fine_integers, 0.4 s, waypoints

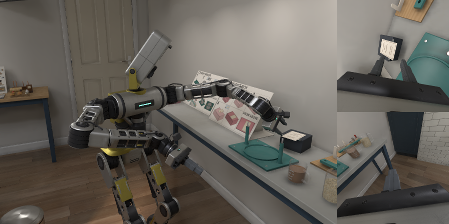R 559 -71 108, 85 32 -42, 36 -93 0, 0. L 587 476 148, 14 75 -64, -2 -64 -76, 44. Base. Camera 1178 -734 632, -73 61 -31, 64 77 -1
55894,-7072,10765,-24565,-4532,-15644,0,58689,47634,14803,-22680,975,-1517,4358,0,0,0

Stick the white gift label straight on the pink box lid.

55897,-7089,10750,-24567,-4524,-15646,0,58428,50567,12699,-22682,777,-1424,4358,0,4,1
